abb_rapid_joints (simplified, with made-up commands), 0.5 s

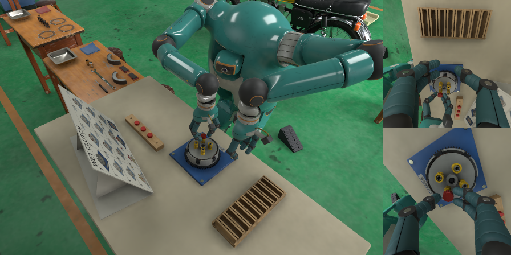R joints 101 7 -67 74 82 -95 110, 401 160 109, -1 -1 -100, 92 -40 0, 23, tips 0 -21 146, 12 19 147, -12 19 147. L joints 137 89 -123 110 -68 76 36, 427 347 204, -1 1 -100, 100 -1 -1, 27, tips 0 23 145, 12 -22 146, -12 -22 146. Torso joints 461. Base. Camera 882 630 848, -46 -52 -72, -76 65 1
T_ROB_R: MoveAbsJ [100.9,6.7,-67.2,73.7,82.3,-95.1,110.1], v10, fine, tool0;
T_ROB_R: g_MoveTo 23.1;
T_ROB_R: Set_thumb [0.0,-20.9,145.9];
T_ROB_R: Set_index [11.5,19.3,146.9];
T_ROB_R: Set_middle [-11.5,19.2,146.6];
T_ROB_L: MoveAbsJ [136.8,89.2,-123.2,109.6,-67.8,76.3,35.8], v10, fine, tool0;
T_ROB_L: g_MoveTo 27.4;
T_ROB_L: Set_thumb [0.0,22.7,145.4];
T_ROB_L: Set_index [11.5,-21.9,146.2];
T_ROB_L: Set_middle [-11.5,-21.7,146.2];
Set_torso [460.8];
Set_base [0.0,0.0,0.0];

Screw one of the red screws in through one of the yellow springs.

T_ROB_R: MoveAbsJ [102.9,7.7,-69.4,74.2,84.6,-93.5,42.7], v20, fine, tool0;
T_ROB_R: Set_thumb [0.0,-20.7,145.6];
T_ROB_R: Set_index [11.5,19.4,146.8];
T_ROB_R: Set_middle [-11.5,19.3,146.5];
T_ROB_L: MoveAbsJ [137.3,89.6,-123.0,109.8,-67.9,76.7,35.9], v10, fine, tool0;
T_ROB_L: g_MoveTo 27.6;
T_ROB_L: Set_thumb [0.0,23.6,145.0];
T_ROB_L: Set_index [11.5,-22.5,146.2];
T_ROB_L: Set_middle [-11.5,-21.3,146.1];
Set_torso [459.4];
Set_base [0.1,0.0,0.0];
